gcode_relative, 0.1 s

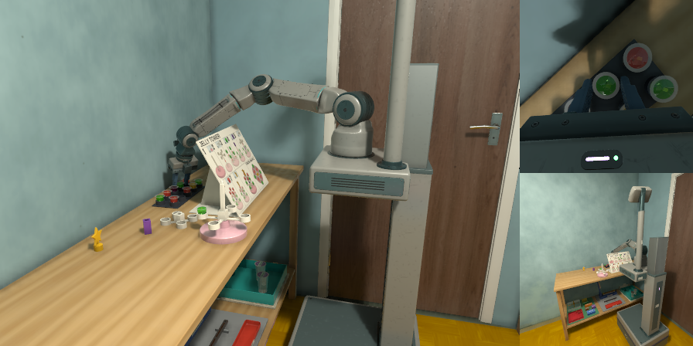R 755 -10 38, 31 -20 -93, -57 -82 -1, 42. Base. Camera -34 1408 525, 28 -92 -27, -96 -29 0

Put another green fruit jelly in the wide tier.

G91 G1 X0.0 Y0.0 Z0.0 A0.0 B0.0 C0.0 S36.0
